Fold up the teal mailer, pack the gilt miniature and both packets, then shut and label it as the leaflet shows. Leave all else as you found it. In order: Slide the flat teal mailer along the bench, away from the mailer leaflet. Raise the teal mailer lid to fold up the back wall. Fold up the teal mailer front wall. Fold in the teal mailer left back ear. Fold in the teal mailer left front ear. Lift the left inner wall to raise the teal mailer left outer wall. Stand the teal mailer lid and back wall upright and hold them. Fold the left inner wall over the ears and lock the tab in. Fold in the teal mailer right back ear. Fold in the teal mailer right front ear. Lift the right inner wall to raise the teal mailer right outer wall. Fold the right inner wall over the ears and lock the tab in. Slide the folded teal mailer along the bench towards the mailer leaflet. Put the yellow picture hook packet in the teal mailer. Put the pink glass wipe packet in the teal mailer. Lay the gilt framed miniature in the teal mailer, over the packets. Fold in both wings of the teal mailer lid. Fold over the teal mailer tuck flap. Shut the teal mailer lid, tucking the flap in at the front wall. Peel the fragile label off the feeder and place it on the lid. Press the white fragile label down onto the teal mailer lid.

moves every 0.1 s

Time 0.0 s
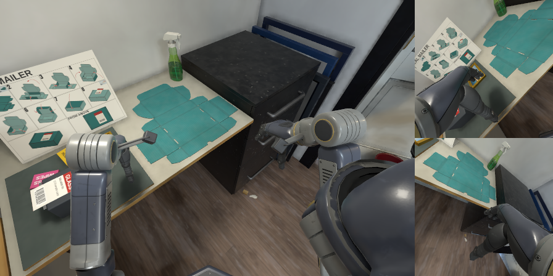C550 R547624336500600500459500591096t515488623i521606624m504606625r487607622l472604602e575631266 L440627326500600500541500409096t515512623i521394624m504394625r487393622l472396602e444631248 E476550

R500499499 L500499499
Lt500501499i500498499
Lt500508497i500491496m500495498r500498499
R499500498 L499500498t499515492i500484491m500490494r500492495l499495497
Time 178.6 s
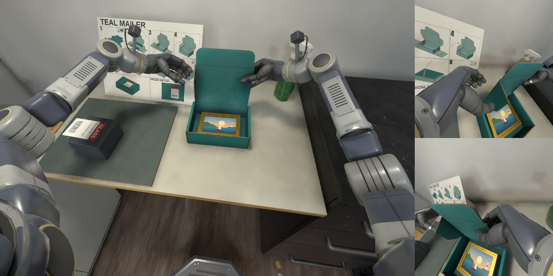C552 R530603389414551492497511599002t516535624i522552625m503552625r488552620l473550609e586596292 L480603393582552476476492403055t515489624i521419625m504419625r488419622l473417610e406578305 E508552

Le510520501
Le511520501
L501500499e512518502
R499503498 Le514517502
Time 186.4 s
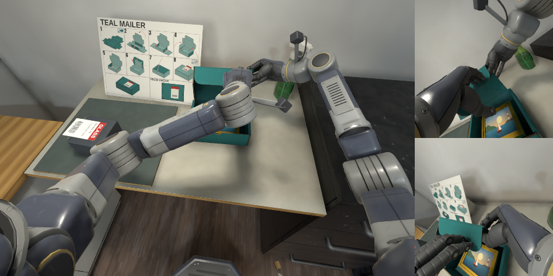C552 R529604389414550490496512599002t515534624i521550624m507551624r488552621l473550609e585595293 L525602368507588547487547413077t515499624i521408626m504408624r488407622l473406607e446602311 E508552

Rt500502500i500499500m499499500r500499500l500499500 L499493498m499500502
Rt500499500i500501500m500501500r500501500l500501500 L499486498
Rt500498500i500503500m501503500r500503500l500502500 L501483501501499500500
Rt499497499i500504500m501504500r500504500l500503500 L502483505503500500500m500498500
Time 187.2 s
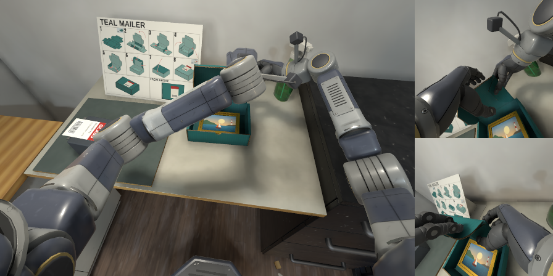C552 R530605389414551490496512599029t515523624i521567625m506566625r488565621l473567609e586595292 L526589372506589545487546412077t515499624i521407626m504407626r488407622l473406607e450593315 E508552

R509495494505499499500t500492500i500507500m497506500r500508500l500509500 L496489517486499502500
R515494494506499499500t500492500i500505500m498507500r500508500l499509500 L493492520481499502500e511472510
R518495495504499500500t500492500i500507500m499509500r500509500l499510500e509499495 L493494521479499502500
R518498496t500496500 L493497520478499503500
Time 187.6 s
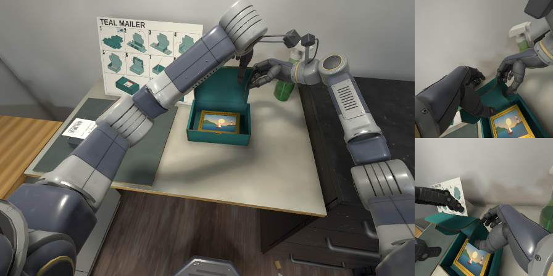C552 R537603387415552493495506600046t514514624i521575626m504575626r488576621l472578609e589597289 L524586380502598518488518402077t515499624i521407626m504407626r488407622l473406607e455582319 E508552

R519499498t501497500i500508500m500508500r500507500l500507500 L494503517478499503500
R518499499r500505500 L495510514479498502500
R519499499 L496517511479497502500
R516502494504495496500l500501500 L496517507483498502500
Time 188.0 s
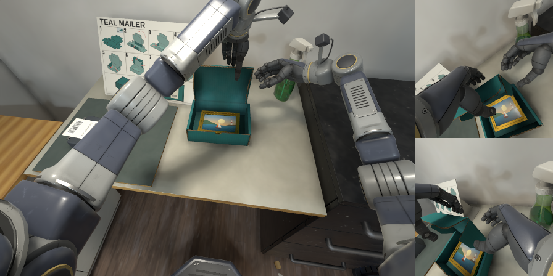C552 R545603387415552492494505600054t515512624i521581625m504581626r488582621l473583609e591595289 L522592385499599484490484402077t515499624i521407626m504407626r488407622l473406607e465571319 E508552

R511506485511485489500 L497509502492499501500
R508508477515478484500
R506508474517475482500
R505509473518475482500 L498500499
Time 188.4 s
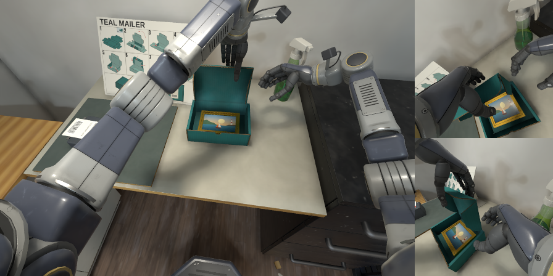C552 R550608377434573482461488591055t515512624i521581625m504582626r488582621l473584609e593594288 L522593385498598481491481402077t515499624i521407626m504407626r488407622l473406607e467569319 E508552

R503510474519475483500e506497498
R500512475520475485500e506500496 L499500499
R495512477522475488500
R490514479523475490500
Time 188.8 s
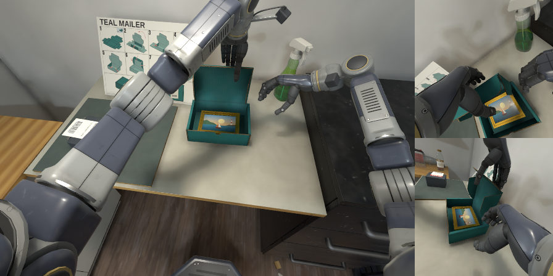C552 R550614368457590489428474564055t515512624i521581625m504582626r488582621l473584609e596596285 L522593385498598481491481402077t515499624i521407626m504407626r488407622l473406607e467569319 E508552

R487516481524475492500
R486521483523477494500
R487528486520481496500
R491527489514486497500
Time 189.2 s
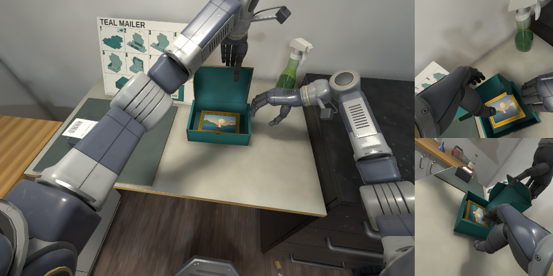C552 R545625362466594506410465528055t515512624i521581625m504582626r488582621l473584609e594603281 L522593385498598481491481402077t515499624i521407626m504407626r488407622l473406607e467569319 E508552

R496514494507493498500
hold
R499499499
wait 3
R498499500 L498499498
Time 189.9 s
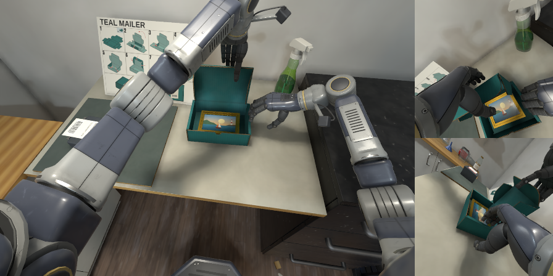C552 R545627361467594509409466523055t515512624i521581625m504582626r488582621l473584609e593605280 L522593385498598481491481402077t515499624i521407626m504407626r488407622l473406607e467569319 E508552

hold
R498499499
L499499498
hold
R499500499
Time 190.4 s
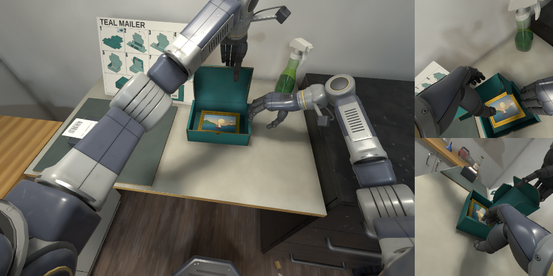C552 R545627361467594509409466523055t515512624i521581625m504582626r488582621l473584609e593605280 L522593385498598481491481402077t515499624i521407626m504407626r488407622l473406607e467569319 E508552

R499504498 L499499496501500500500
R498509498 L498500493
R498511498 L497500491502500500500
R498510499 L497500490
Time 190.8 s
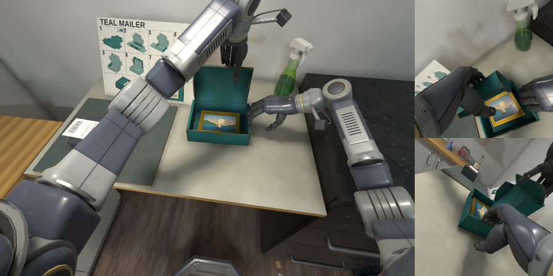C552 R544630361466594509409465523055t515512624i521581625m504582625r488582621l473584609e592607279 L521593383498598483491483402077t515499624i521407626m504407626r488407622l473406607e465571319 E508552

R499507499 L497500484502500500500
L497501477503501500500
R499506499m500498501 L496502475
L496504474
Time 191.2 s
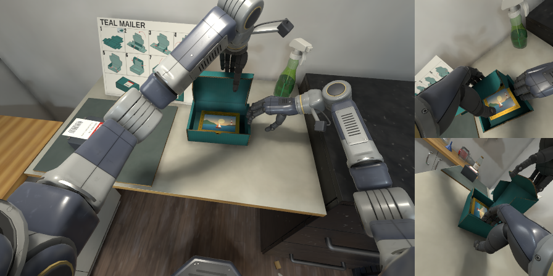C552 R544630362465593510410464523055t515512624i521582625m504583625r488582621l473584609e592607280 L520594374498599487490486401078t515499624i521407626m504406626r488407622l473406607e461578319 E508552

L496506474m501501499
Ri500499500m499497501 L497509475i499502500e491512498
L497512477m501502499
L497515479m500502500
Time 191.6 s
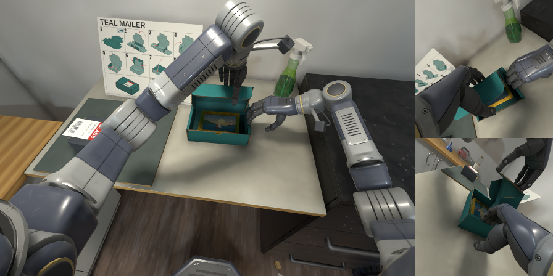C552 R544630362465593510410464523055t515512624i521581625m504582625r488582621l473584609e592607280 L520598363498599487490487401077t515499624i521407625m504407625r488407622l473406607e457584318 E508552

L497519483i500502500m500502500
Rm499497502 L498521487498500500500i500502500
Rm500496502 L497518494
L495514500500500500500
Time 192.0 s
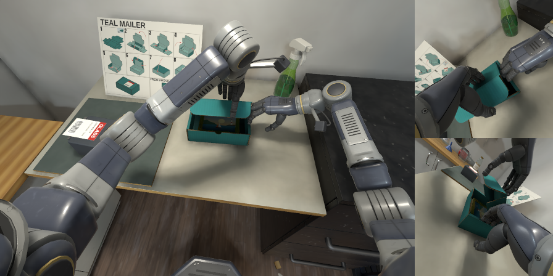C552 R544630362465593510410464523055t515512624i521581625m504582626r488582621l473584609e592607280 L519606359498599486490486402076t515499624i521408625m504408625r488407622l473406607e454592316 E508552

L494511503502500500500
L493511503502500500500
R499507499498500498500 L494512503503500499500m499501501
L497512502505500499500
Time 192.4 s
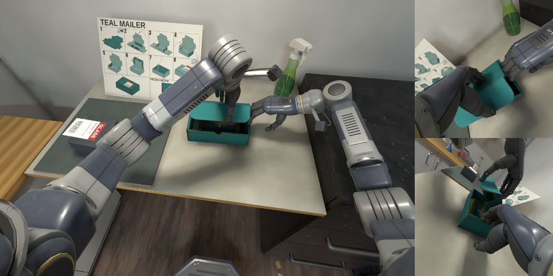C552 R545630362465593510410463523055t515512624i521581625m504582626r488582621l473584609e592607280 L517611361499600491490491401077t515500624i521408625m504408625r488407622l473406607e451596314 E508552

Rm499495500 L498512503506499500500
L499511504506499500500t499499500
L499511506505500499500t499498500
L499511507504501499500t499497500
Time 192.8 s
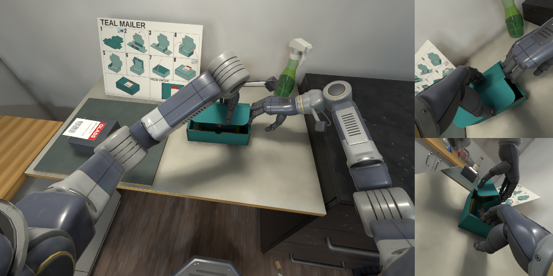C552 R545630362465593510410463523055t515512624i521581625m504582626r488582621l473584609e592607280 L517615363500600500490500400078t515501624i521408625m503408625r488407622l473406607e449600312 E508552

Rm500495500 L499512508502500500500
L499513507502500500500i501500499
L499513504503500500500t499496500m501501500
L499513502505500499500i501500500
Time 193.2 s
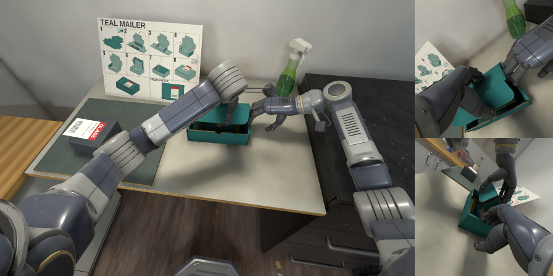C552 R545630362464593510410463523055t515512624i521581625m504582626r488582621l473584609e592607280 L517618366500600506490506401078t515500624i521408624m504406625r488407622l473406607e448602311 E508552

L499515499506500499500e491511493
L498515496507500499500t500496501
Rm500494499 L498513496504500500500m500504501
Li499503501m500506501
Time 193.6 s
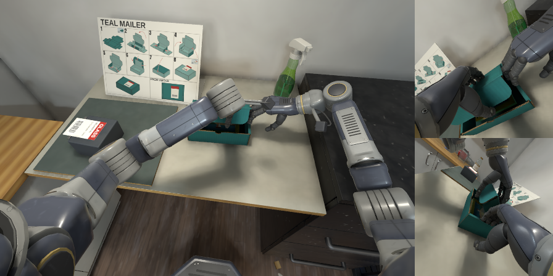C552 R545630362464593510410463523055t515512624i521581625m504582626r488582621l473584609e592607281 L517620366502598517490517402080t514499624i522404624m504404625r488406622l473406607e445606308 E508552

L499509499i499505501m500507501r500501500
Lm500508501
R498506500498500498500 Lt501496500i500506501m500503501l500504501
R498508500499500502500m500493499 Lt501492500i500507501
R499510500500500507500e498505496
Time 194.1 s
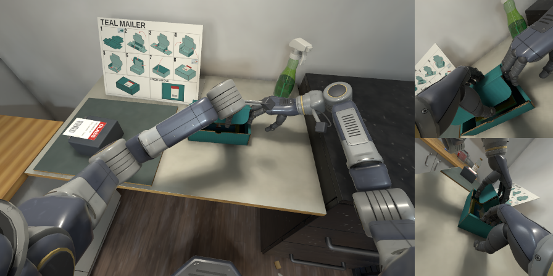C552 R545631362462592511411460522055t515512624i521581625m504582625r488582621l473584609e591608280 L517620366502598518490518402080t515498624i521404625m504404625r488406622l473410608e445606308 E508552

R500511499501500510500e497506495 Lt500494500
R500511499502500511500 L499507499497499500500t500496500i500506501m500502500
R500509499501500507500 Lt500498501i500503501
Lt500499501i500501501
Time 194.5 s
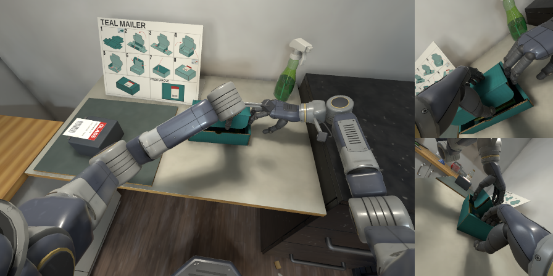C552 R544632362447584514419445520055t515512624i521581625m504582625r488582621l473584609e590611278 L517622365502599516491516402077t515498624i521407625m504405625r488407622l473410608e445607307 E508552

Rm501494500 Li500501500
Lt500496500
Lt500490500i500504500m500501500r500501500
Rm500493500 L499503501500500500500
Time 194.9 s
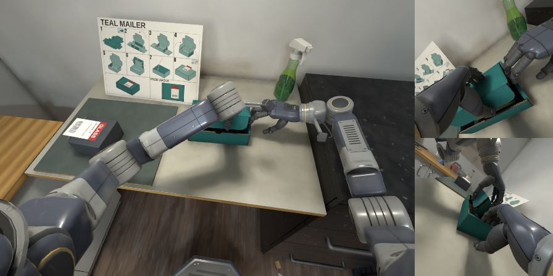C552 R544632362447583514419445521055t515512624i521581625m504582625r488582621l473584609e590611278 L517622365502599516491516402079t514500624i521407625m504405625r488407622l473410608e445607307 E508552

R499504499 L499506499503500500500
Ri500501500 L499509498505500500500t500494501r500501500
R499503499m500493500 L499510498505500500500t500497501
R501497499498500496500i500500499 L499508496t500498500i500502500
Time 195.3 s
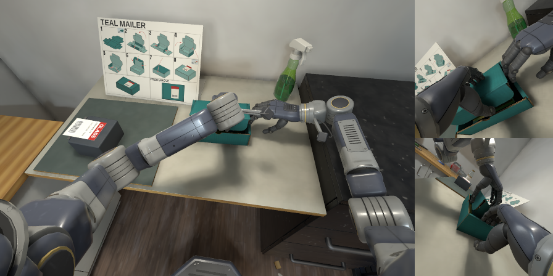C552 R544632362447584514419445521055t515512624i521582625m504581625r488582621l473584609e590611278 L517624364502597523491523403076t514497625i521407625m504405625r488408622l473410608e443610305 E508552

R505484499497500493500i500499500m500494500 L500504493496500500500t500499500i500500501m500499500r500499500
R509474498497500489500m500495500 L500502490491500501500t500501499i500499500m500499500r500498500l500499500
R511472498496500486500m500503500 L500500489490500501500t500503500i500499500m500499500r500497500l500498500
R508478498495502485500t500508500i500492500m500495500r500493500l500493500 L500498489490500501500t500504500i500498500m500498500r500496500
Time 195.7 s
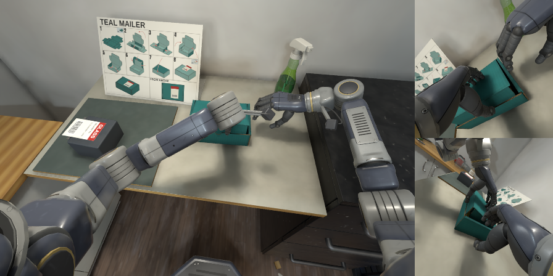C552 R548624361460591510412459523052t515512624i521581625m504576625r488582621l473584609e594605279 L517625360502599515491515402081t514498624i521403625m504401625r488407622l473409608e444609304 E508552

R499487501495508488500t500512500i500488500r500488500l500488500 L500498491491500501500t500507500i500497500m500498500r500495500l500494497
R493493504496512491500t500512500i500488500m500493500r500488500l500489500 L499499494493500501500i500499501m500499501l500493497
R492495505496514492500t500509500i500495500m500495500r500495500l500496500e505494501 L499499495493500501500t501503500i500502501m500501501
R492495505496514492500t500503500i500496500m500496500r500496500l500496500 L499500494493500501500m501504501
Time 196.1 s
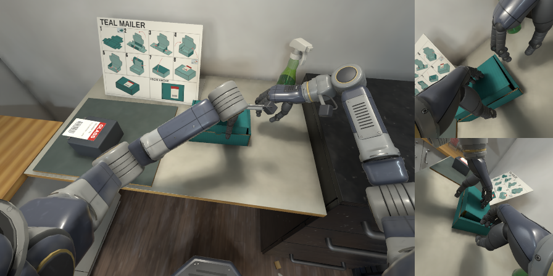C552 R548620363477597508411476540030t515524624i521569625m504569625r488570621l473572609e597602280 L517624357500600504491504400093t514504624i521399625m504395625r488402622l473403606e447607306 E508552

R492495504495514492500t500503500 L499499493493500501500i499504501m501505501
R492495504495514492500t500503499i500496499 L498500492493500500500i499504501m501506501
R492495505496514492500t500501500i500499500 L498501491493500500500
R492496505496514492500t500503500i500498500m500499500 L498505491494500501500i500501500m500505501
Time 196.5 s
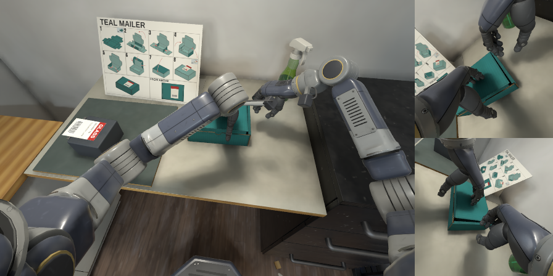C552 R545618365490599504420490559024t516528624i521565625m504567625r488567621l473569609e597598283 L517624354500600494491494401089t515505624i520403626m505398625r488402622l473401605e448606307 E508552

R492496505496514492500t500507498i500496499m500498499 L499509492496500501500
R493496504496511494500t499500500i500501500m500499500 L499510494i501499500m499504501
R496497501498506497500m500501500
R499499500i500503501 Li500499500
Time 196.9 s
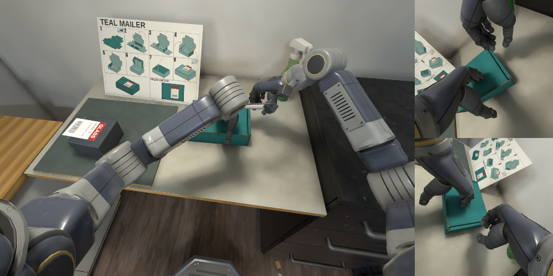C552 R543617367499600500430500571021t515529624i521565625m504566625r488567621l473569609e596594286 L517626352499600491491491401089t515505624i521403626m504400625r488402622l473401605e448608306 E508552

Rm500501500 L499503498498500500500m499502501
Le498499501
hold
hold
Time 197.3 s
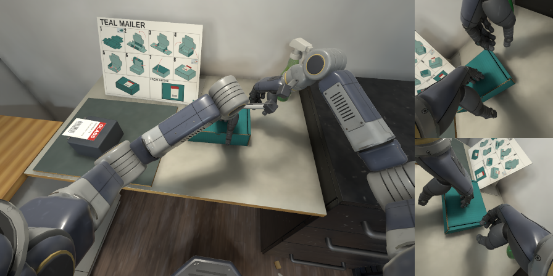C552 R543617367500600500430500571024t515528624i521566626m504567625r488567621l473569609e596594287 L517626352499600491490491401089t515505624i521402626m504399625r488402622l473401605e448607307 E508552

hold
hold
R499501499
hold
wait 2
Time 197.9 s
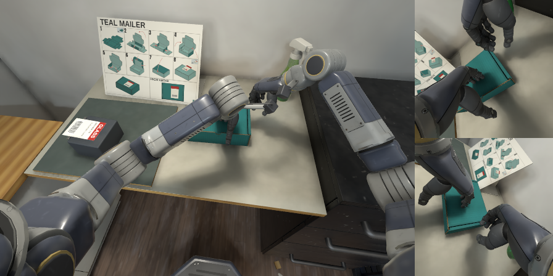C552 R543617367499600500430500571024t515528624i521566626m504567625r488567621l473569609e596595286 L517626352499600491490491401089t515505624i521402626m504399625r488402622l473401605e448607307 E508552

L488491500t500492500i500506500m500508500r500507500l500506503
L478479501t500488500i500510500m500512500r500512500l500510504
L473472503t500489500i500510500m500511500r500512500l500510503
L474474501t500489500i500509500m500512500r500512500l500510502
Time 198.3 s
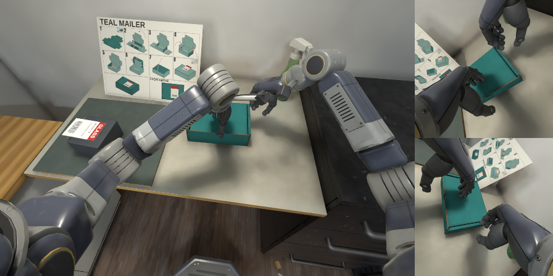C552 R543617367499600500430500571024t515528624i521566626m504567625r488567621l473569609e596595286 L509619352499599490491489401069t515494625i521411626m504410626r488412622l473410609e444605307 E508552

L484483500t500489500i500510500m500512500r500512500l500513500
Lt500490500i500510500m500512500r500512500l500512500
Lt500491500i500510500m500507500r500505500l500504500
L500500500t500498500i500506500m500506500r500504500l500503500
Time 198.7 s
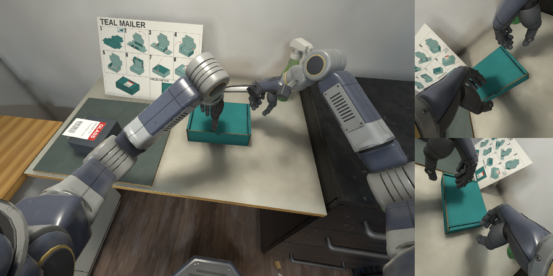C552 R543617367499600500430500571024t515528624i521566626m504567625r488567621l473569609e596595286 L505615352499599489491489401044t515482625i521423626m504424626r488425622l473423609e442604308 E508552

Lt500498500i500504500
Lt500499499i500503499 B500504500
Lt500499500i500501500 B501514501
Lt500498500 B502526502
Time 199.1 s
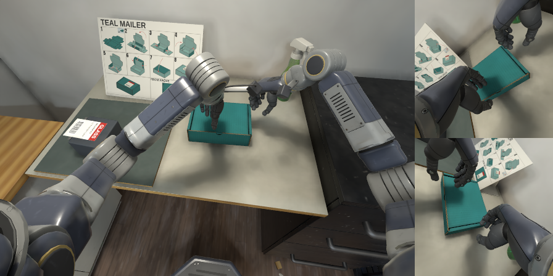C552 R542617367499600500430499571024t515528624i521566626m504567625r488567621l473569609e594595287 L505615353498599489491489401038t515480624i521428625m504427626r488427622l473425609e440604308 E508552

B503538503
R494499500 B503548504
L496500499 B503556504
B504560504
